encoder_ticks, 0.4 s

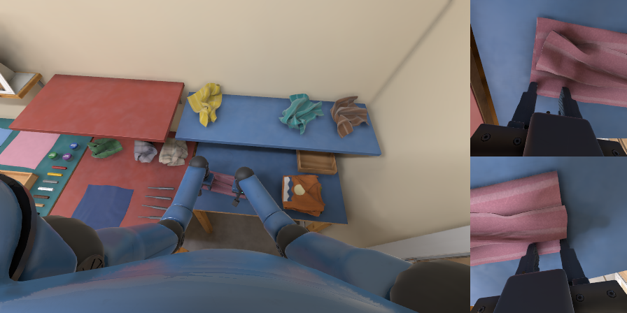R joints -32 16 57 0 -72 39, 441 8 814, 0 0 -100, -12 -99 0, 34. L joints -3 9 67 0 -76 -7, 468 196 818, 0 0 -100, -16 -99 0, 35. Torso joints 843. Base. Camera 96 7 1753, 51 6 -86, 11 -99 0
1687,2226,2695,2047,1224,2486,34,2017,2146,2814,2050,1181,1971,35,843,0,0,2048

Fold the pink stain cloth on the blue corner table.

1685,2230,2680,2046,1235,2488,31,2015,2150,2799,2050,1193,1973,31,842,0,0,2048
